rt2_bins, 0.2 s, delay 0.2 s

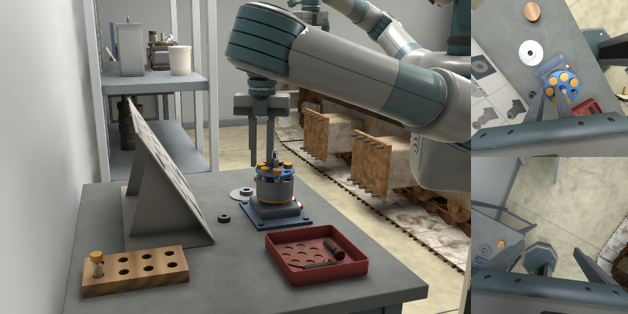R 441 -459 333, 0 0 -100, -64 -77 0, 128. L 492 113 139, 0 0 -100, -100 -8 0, 26. Base. Camera 291 1117 470, 24 -92 -30, -97 -25 -1

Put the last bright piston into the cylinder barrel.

0 128 128 128 128 128 128 0 129 129 155 128 128 134 203 128 128 128
